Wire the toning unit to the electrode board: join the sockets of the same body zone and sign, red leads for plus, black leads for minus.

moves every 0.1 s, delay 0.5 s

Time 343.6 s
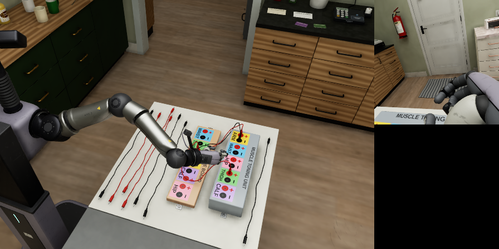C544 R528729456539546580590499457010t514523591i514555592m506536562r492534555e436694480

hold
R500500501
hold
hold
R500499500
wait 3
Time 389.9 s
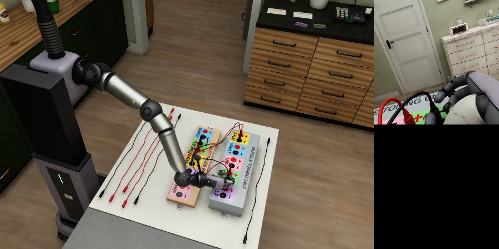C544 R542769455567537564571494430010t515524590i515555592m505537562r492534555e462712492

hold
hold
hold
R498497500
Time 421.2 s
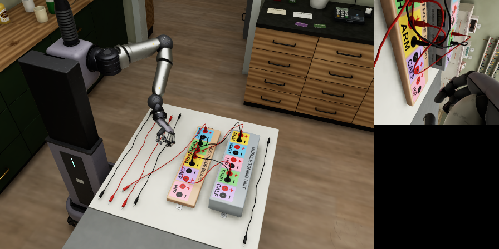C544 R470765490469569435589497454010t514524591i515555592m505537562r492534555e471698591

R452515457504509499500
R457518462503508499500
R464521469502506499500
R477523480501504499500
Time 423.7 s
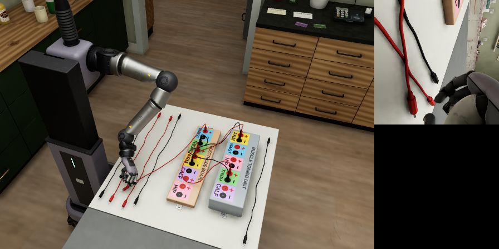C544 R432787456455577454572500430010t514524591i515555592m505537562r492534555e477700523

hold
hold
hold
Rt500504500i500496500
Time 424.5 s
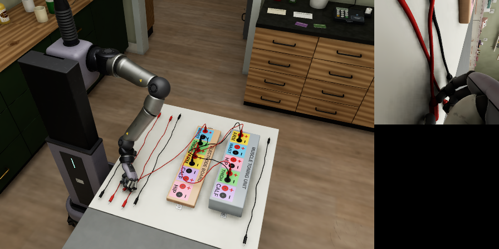C544 R432794455456577454572499430010t514524591i515555592m505537562r492534555e470699511

Rt501500500i500499500
Rt502508495i502490495m500500499r500500499
Rt503518489i504482488m500500497r500500498
Rt503521486i504479485r500500497
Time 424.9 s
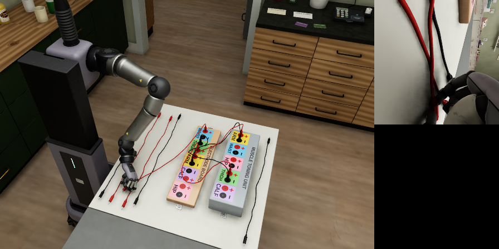C544 R432794455456577454572499430004t514527591i515551592m505537562r492534555e470699511

Rt503523484i505478482m500500497
Rt504525483i506477481m500500497r500500498
Rt504525482i506476480r500500498
Rm500500497r500500498
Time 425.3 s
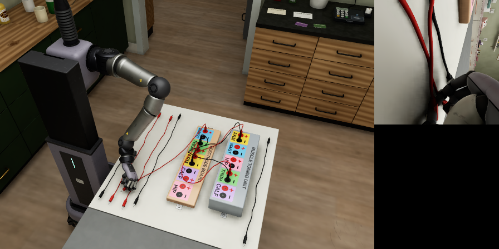C544 R432794455456577454572499430002t515528590i516548592m505537562r492534555e470699511

hold
Rt504526481m500500498r500500498
R500495501m500500498r500501498
R500487501
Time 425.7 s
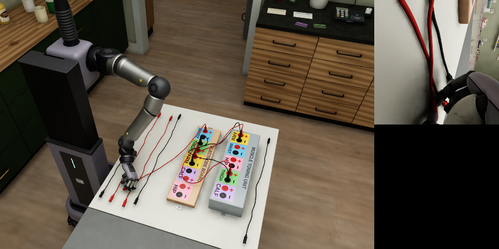C544 R432794455456577454572499430001t515528591i515548592m506537558r492534552e470699511

R503474504500500499500t504525482i506476481m500501498r500501498
R507461509502500498500t503521486i505479485
R513453516504499497500t502517490i504482489m500500498r500501498
R521450522507499496500t502514492i503485491m500501498
R531452527510499493500t502515491i503484490m500501499r500501499
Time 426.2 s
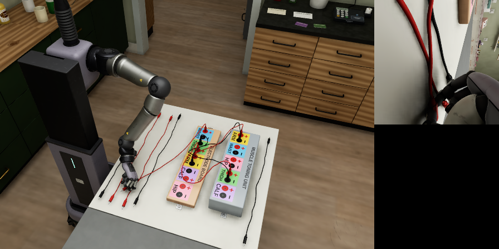C544 R432794455456577454572500431001t514529591i515548592m506537554r492534549e470699511

R540456529513498491500t503518488i504483487
R546461529514498490500t503521486i504481485m500500501
R550466527515497489500t504523485i505479483
R552471525516497489500t504525482i505477480
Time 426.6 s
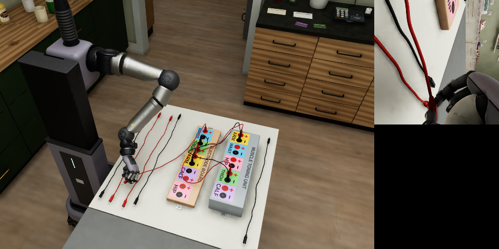C544 R435782458458579455573500432002t514528592i515548593m506538552r491535547e479702528

R553474523517497488500t504527480i506476478r500500501
R554477521518496488500
R554479520518496488500t504525482i505477480
R553481519518496488500t505527480i506475478
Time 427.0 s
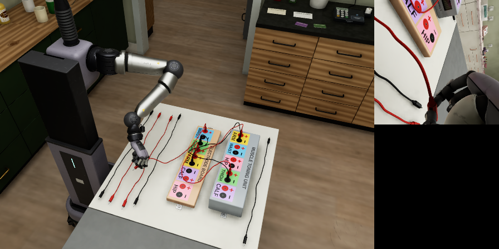C544 R448768467467588466575503434002t514528591i516548593m506538552r491536546e483705552

R553482518519496488500
R553483518519496487500
R553483517519496487500
R553483517518496487500
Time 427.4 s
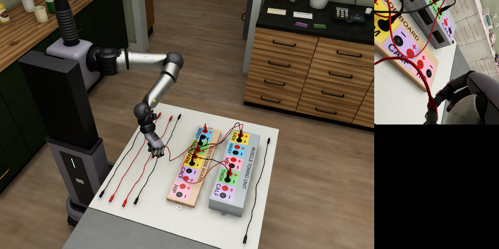C544 R467760475480596482578505437002t514528592i516548593m506538552r491536547e483700561

R553483518518496487500
R553484518518496487500
R553485518518495488500
R554486518518495488500
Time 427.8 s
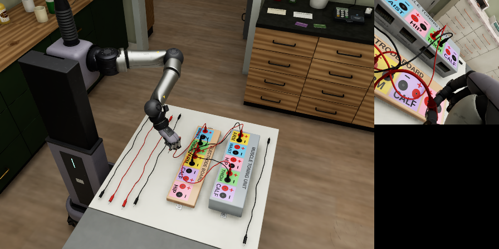C544 R485755481493600502581507442002t514529592i516548593m506538552r491536547e483697562

R556487519518496488500
R557490519518496487500
R558492520518496488500
R559497520517496488500
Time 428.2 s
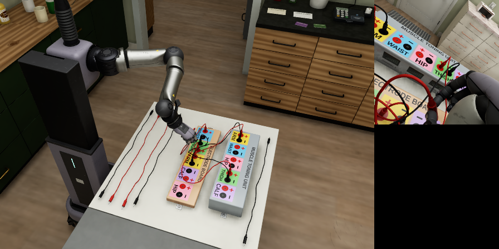C544 R503750488507597523585506447002t514529592i516548593m506538552r491536547e483693561

R561502519516497489500
R560511517515497489500
R558521515514497490500
R550531510512497491500
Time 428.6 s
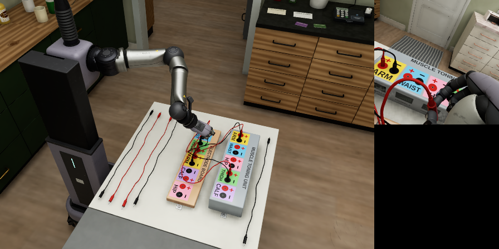C544 R522746494517589542588505453002t514529592i516548593m506538552r491536547e483691557

R539537504510498492500
R527536500507499494500
R518530497
R510521497
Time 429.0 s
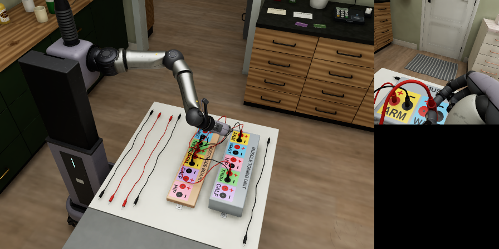C544 R542747500525577559591503458002t514529592i516548593m506538552r491536547e483691550

R505511498
Rt506525481i506476479
Rt505521485i505479483m500500499r500501499
Rt504517489i504483487r500501498
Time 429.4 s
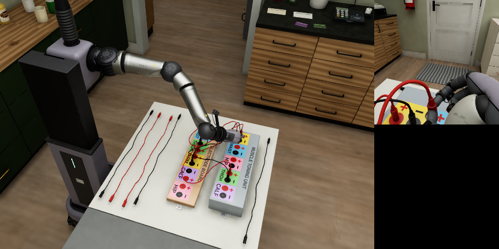C544 R555759502529567568592501461002t514529592i516548593m506538552r491536547e481696535

Rt502514492i503486491
Rt501515491r500499500
Rm500500501r500500501
R499500502
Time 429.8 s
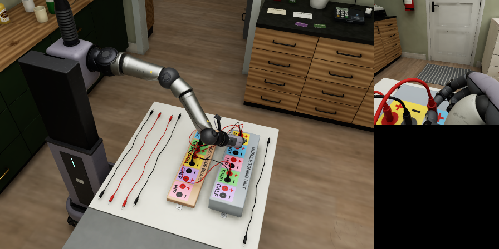C544 R557763501530567568592500460002t514528592i515548593m506538552r491536547e479699528

R502503502501500503500
R505507501502501507500
R507509500503501510500
R506509498503501510500
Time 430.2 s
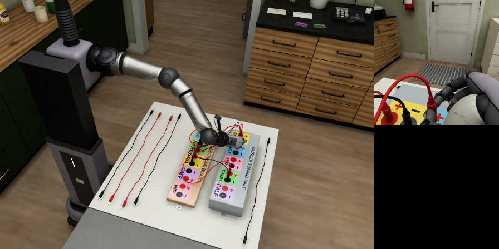C544 R557763501530567568592500460002t516528592i515547593m506538551r491536546e479699528

R504508498502501508500
R501506499501501506500
R499504500
hold
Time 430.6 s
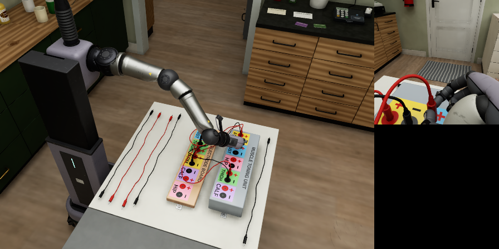C544 R558765502527567569592505460002t516528592i515547593m506538552r491537547e478700526

hold
hold
hold
hold
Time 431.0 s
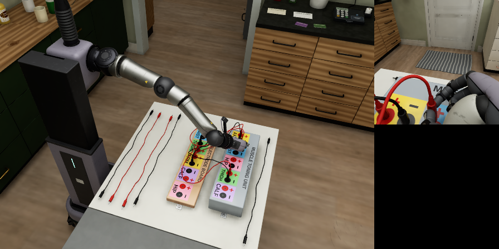C544 R560768501521567571590514459002t516528592i515547593m506538552r491537547e475704519

hold
hold
R498498502
hold
hold
R498498502
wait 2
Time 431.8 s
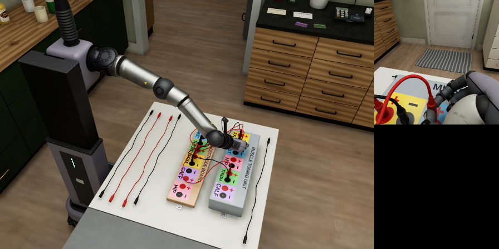C544 R559768501521568571590515459002t516528592i515547593m506538552r491537547e474706518

R499500502499500501500t500514492
R499501502499500502500t500513492i503488492
R499502502499500502500t500513493
R498502501t500512493i503489493
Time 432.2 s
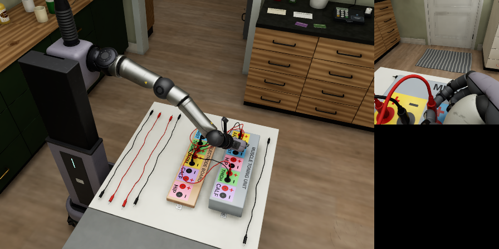C544 R559768501521568571590515459002t516528592i515547593m506538552r491537547e474705519

R498503502i502489493
R497503502t500512494
R496502502500500497500t500511494
R495501501499500494500
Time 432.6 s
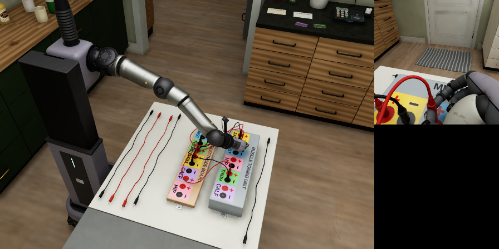C544 R559769501520568570590516459002t515528592i515547593m506538552r491537547e474705519

R495501501499500490500t502512494i498489493
R494501501498500488500t503514493i499487492
R493501500498500485500t503515492i499486490
R492501500498500485500t504517491i501483488
